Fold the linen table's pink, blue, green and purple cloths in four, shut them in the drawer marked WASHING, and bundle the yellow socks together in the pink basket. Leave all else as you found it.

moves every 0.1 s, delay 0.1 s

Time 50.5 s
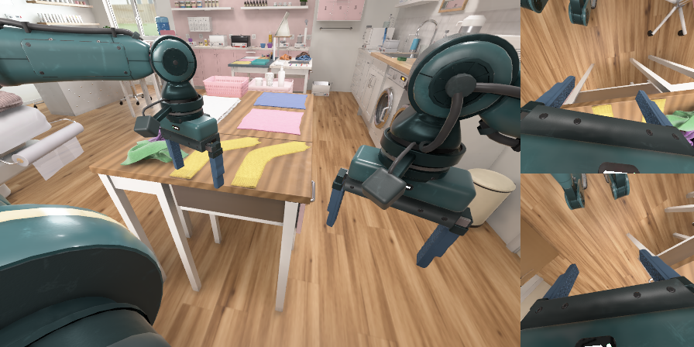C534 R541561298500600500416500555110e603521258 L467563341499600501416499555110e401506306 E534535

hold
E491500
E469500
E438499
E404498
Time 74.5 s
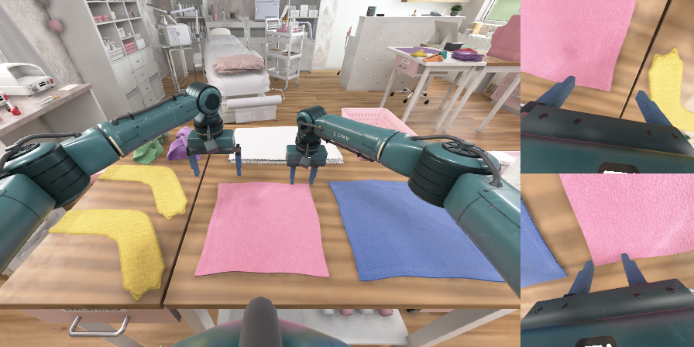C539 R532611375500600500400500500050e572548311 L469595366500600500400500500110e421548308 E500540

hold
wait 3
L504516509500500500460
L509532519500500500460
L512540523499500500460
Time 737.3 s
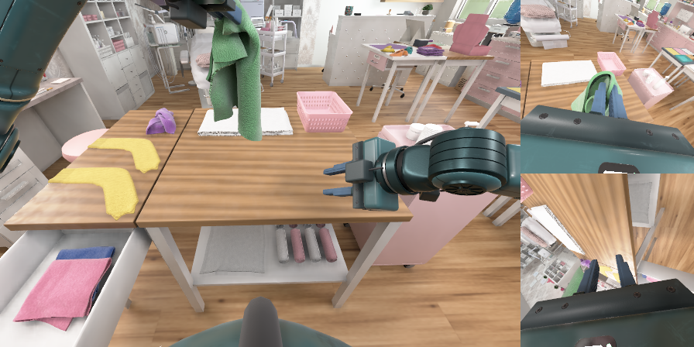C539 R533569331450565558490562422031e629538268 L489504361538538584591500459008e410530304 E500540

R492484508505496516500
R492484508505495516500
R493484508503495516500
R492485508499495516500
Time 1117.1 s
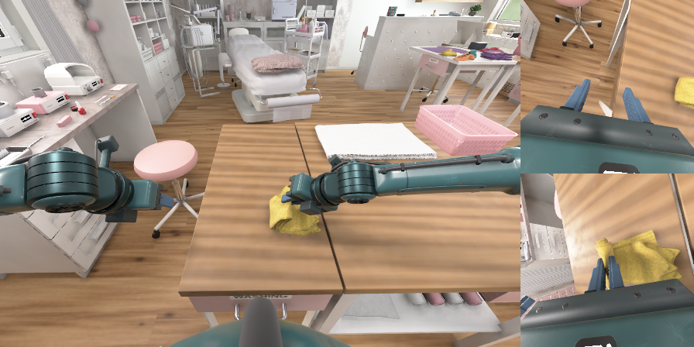C539 R517601345449572547582557501008e611534293 L441586329500582557600500501060e373537266 E500540

R511508499500500507500
R511508498500500507500
R511508499500500507500
R511508499500499507500
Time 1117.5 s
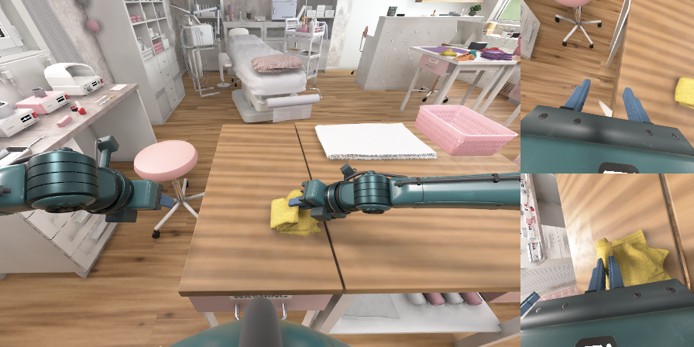C539 R522604344442567547576565501007e616538288 L441586329500582557600500501060e373537266 E500540

R511508499500500507500
R511509499500500507500
R511508499500500506500
R509506499500500504500
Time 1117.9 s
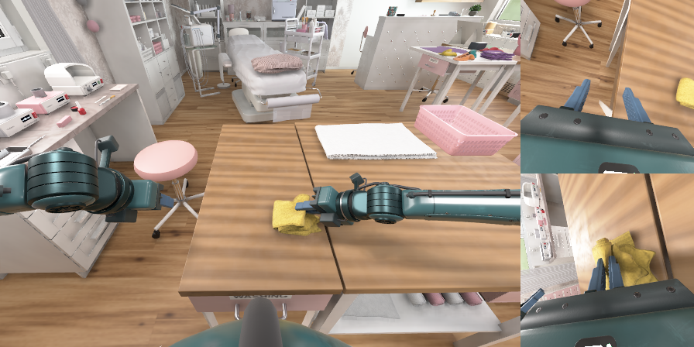C539 R527608344436561547569573501007e620541283 L441586329500582557600500501060e373537266 E500540

R506504500500500503500
R503502500
hold
hold
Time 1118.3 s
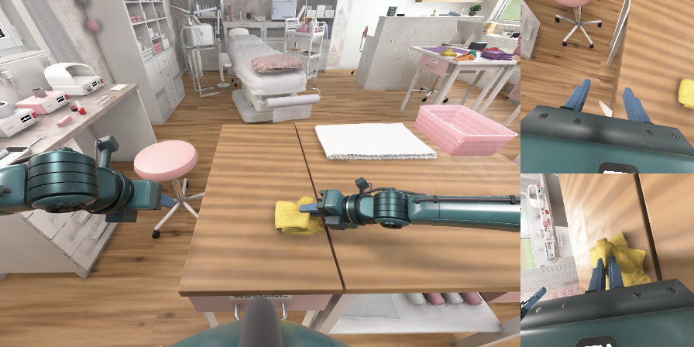C539 R528609344434559547567574501007e621542282 L442586329500582557600500501060e373537266 E500540

R500500500
hold
R503501500500500501500
R505502500500500502500
R506502499500500503500
R506501499
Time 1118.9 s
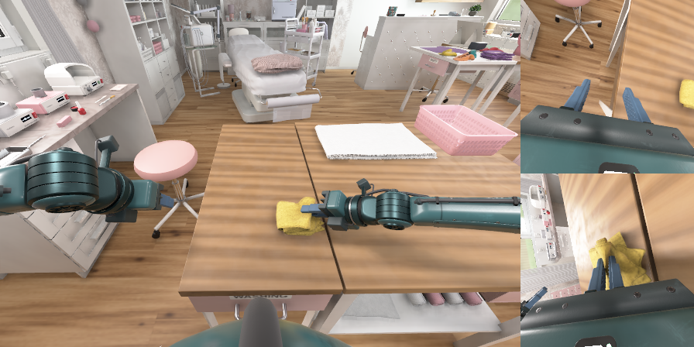C539 R530609344433557547565576501007e622542281 L442586329500582557600500501060e373537266 E500540

R504501500500500501500
hold
R500500500
hold
R500500500500500500522
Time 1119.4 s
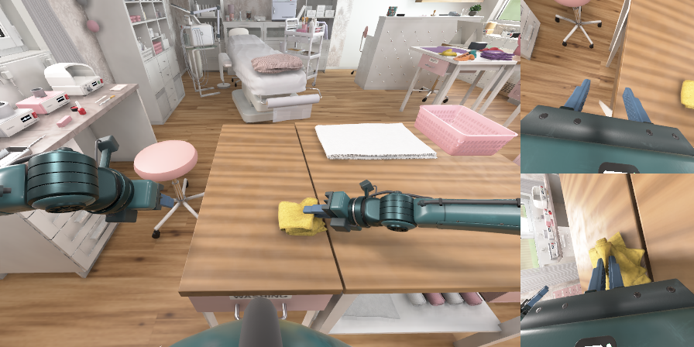C539 R531609344432557547564577501007e622541280 L442586329500582557600500501060e373537266 E500540

R501499500
hold
R501499499
hold
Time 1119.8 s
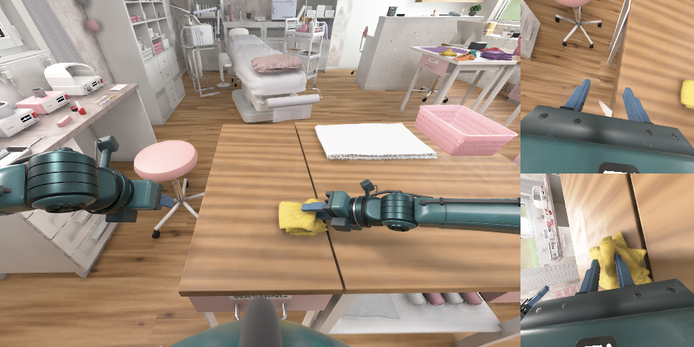C539 R531609344432557547564577501029e622541280 L442586329500582557600500501060e373537266 E500540

R501499499
hold
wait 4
Re500500500
R500501500e501505498
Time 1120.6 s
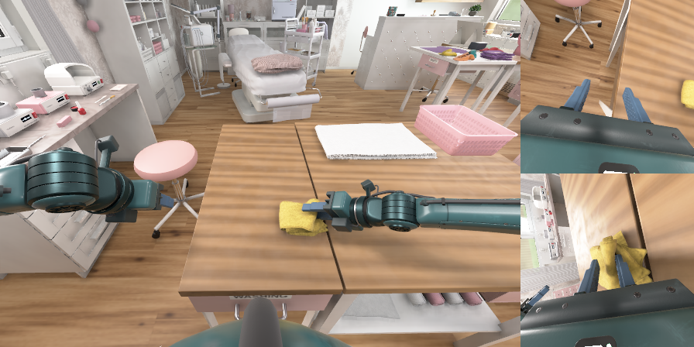C539 R531609343432557547564577501029e622541280 L442586329500582557600500501060e373537266 E500540

Re502509496
Re503512494
Re503514493
R500500500499500500500e503514493
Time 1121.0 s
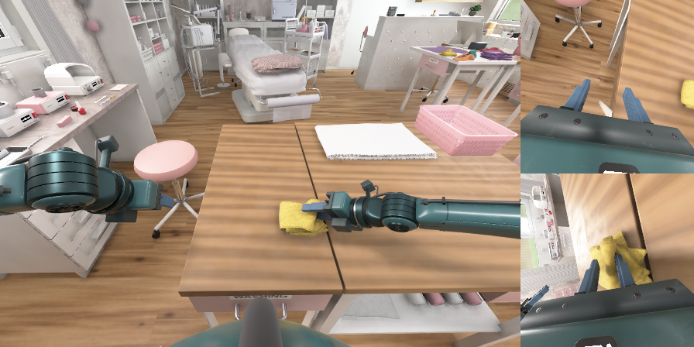C539 R531609343432557547564577501029e624545278 L442586329500582557600500501060e373537266 E500540

R500500500e503515492
Re502517492
Re502518491
Re502517491
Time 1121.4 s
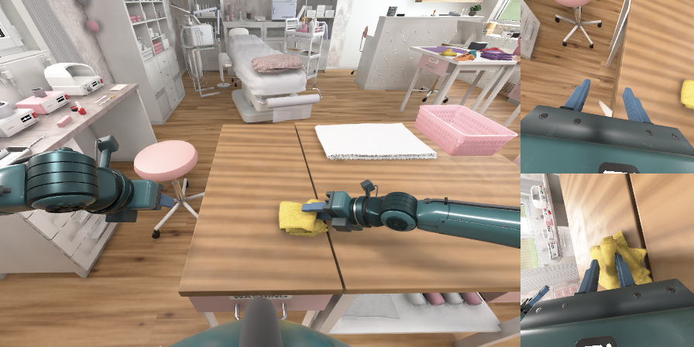C539 R531609343432557546564577500029e625552274 L442586329500582557600500501060e373537266 E500540

Re501517491
Re500518491
R501501499e499518491
R502500498e501512491
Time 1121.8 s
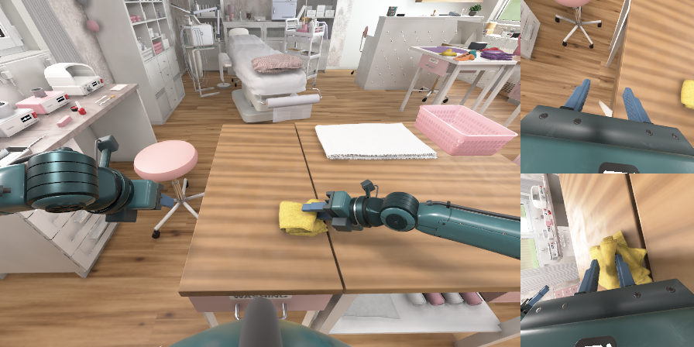C539 R531609344432557546564577500029e625560270 L442586329500582557600500501060e373537266 E500540

R505498497e502505492
R508496496
R510494494
R511492494
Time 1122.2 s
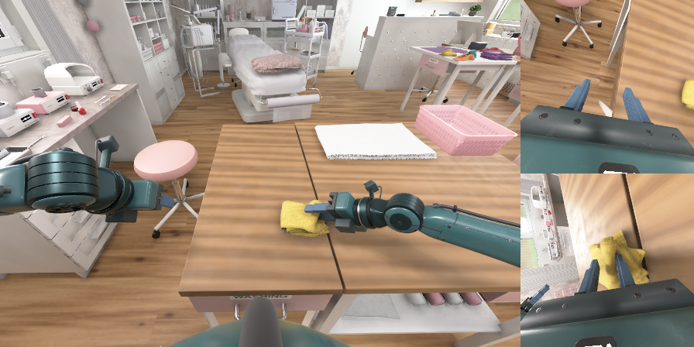C539 R534608342432557546564577500029e627560267 L441586329500582557600500501060e373537266 E500540

R511492494
R511491494
R510491493
R510491493
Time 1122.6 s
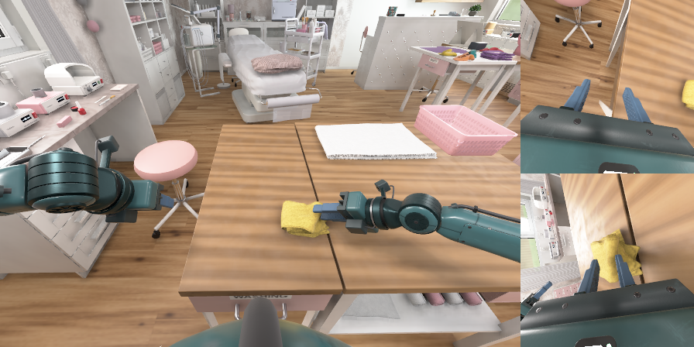C539 R539604339432557547564577500029e630556262 L441586329500582557600500501060e373537266 E500540

R509490493
R508491495
R505494496
R503497498
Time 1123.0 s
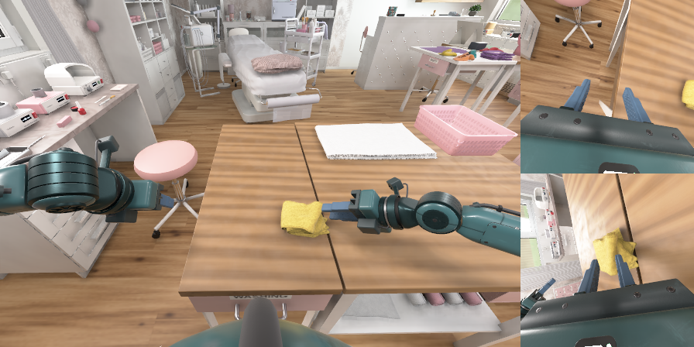C539 R542600337432557547564577500029e632553258 L441586329500582557600500501060e373537266 E500540

hold
hold
R498498500499500497540
R497495500499501493540
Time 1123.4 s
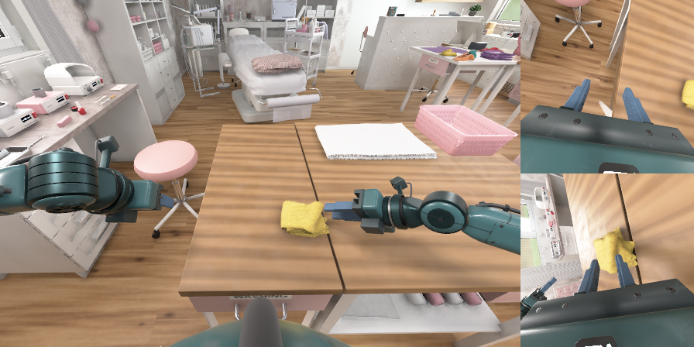C539 R543600336432557546565576500030e632552259 L441586329500582557600500501060e373537266 E500540

R495493500499502489540
R494493500499503486540
R493494501500504485540
R493495502500504485540
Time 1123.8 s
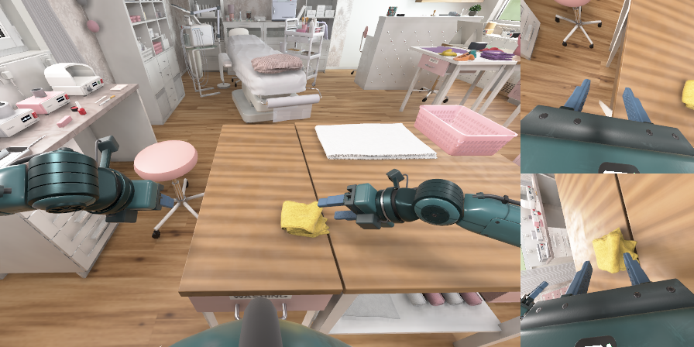C539 R541597336445568548577564497066e629553264 L441586329500582557600500501060e373537266 E500540

R492497501499503485539
R491498501499503485500
R490500501498504485500
R488502502497504486500
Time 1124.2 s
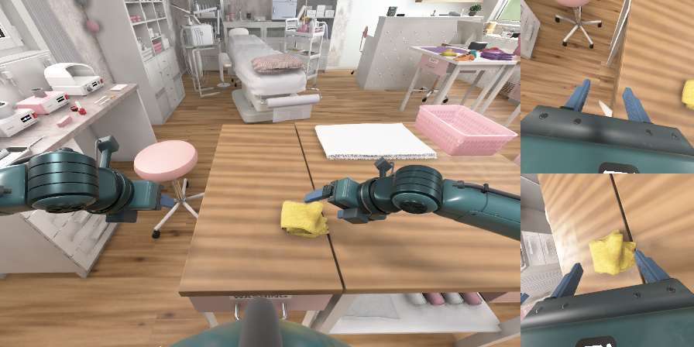C539 R537596337464579550589546492102e623555276 L442586329500582557600500501060e373537266 E500540

R486503502497504486500
R485504503497504485500
R486506504497504485500
R488508504497504486500e467498531
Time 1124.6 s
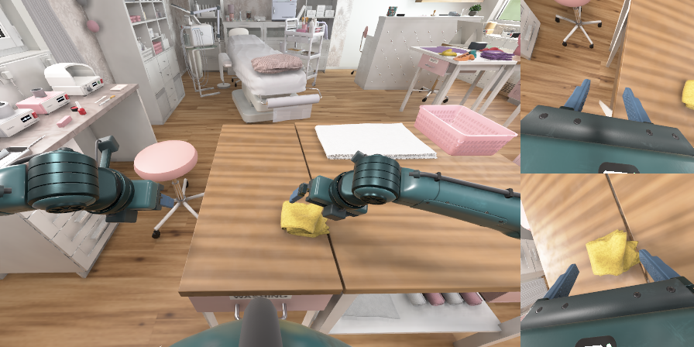C539 R531598338484587548596525486110e610557291 L442586329500582557600500501060e373537266 E500540

R491510505497504486500
R494512506497503487500
R497516507497502490500
R499519507498501494500
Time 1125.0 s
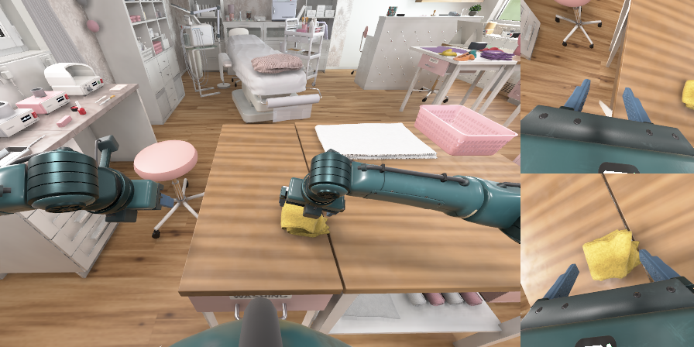C539 R528602340504590544598505480110e599557300 L442586329500582557600500501060e373537266 E500540

R500517506499501497500
R500511504499501498500
R500505502
hold
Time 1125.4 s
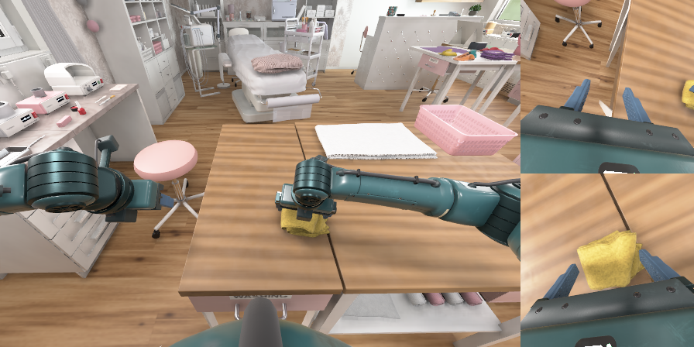C539 R528608342510590542598500478110e596559301 L442586329500582557600500501060e373537266 E500540

hold
hold
R499502500
R499505500
R499507501
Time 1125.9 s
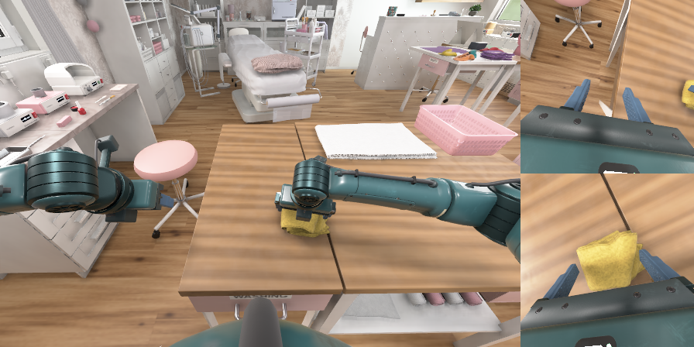C539 R528609342509590542598500478110e596559301 L441586329500582557600500501060e373537266 E500540

R499509501
R498509501
R498509501
R499507501
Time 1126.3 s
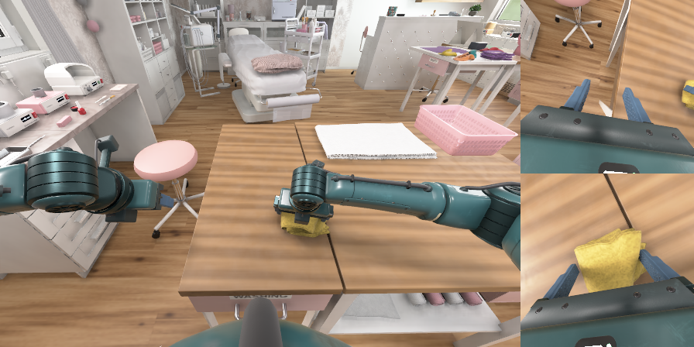C539 R527613343509590542598500478110e595561301 L441586329500582557600500501060e373537266 E500540

R500505501
hold
R500501500
hold
